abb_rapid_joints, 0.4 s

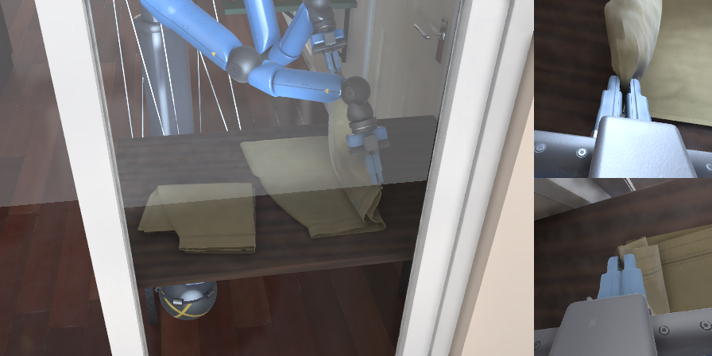R joints -11 55 42 -15 -71 56, 813 -132 143, 48 -15 -87, -64 -74 -22, 5. L joints -7 12 137 13 -113 -28, 504 118 243, 54 -28 -79, -64 -75 -18, 9. Torso joints 630. Base. Camera 1423 -1279 1037, -53 62 -58, 76 65 0
T_ROB_R: MoveAbsJ [-10.7,54.9,41.9,-14.8,-70.6,56.3], vmax, fine, tool0;
T_ROB_R: g_MoveTo 4.6;
T_ROB_L: MoveAbsJ [-6.8,11.8,137.4,13.3,-112.8,-28.1], vmax, fine, tool0;
T_ROB_L: g_MoveTo 8.6;
Set_torso [630.3];
Set_base [0.0,0.0,0.0];

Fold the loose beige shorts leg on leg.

T_ROB_R: MoveAbsJ [-9.8,51.8,45.8,-12.8,-69.5,55.8], vmax, fine, tool0;
T_ROB_R: g_MoveTo 0.0;
T_ROB_L: MoveAbsJ [-10.1,9.2,137.3,9.1,-111.3,-28.0], vmax, fine, tool0;
T_ROB_L: g_MoveTo 5.4;
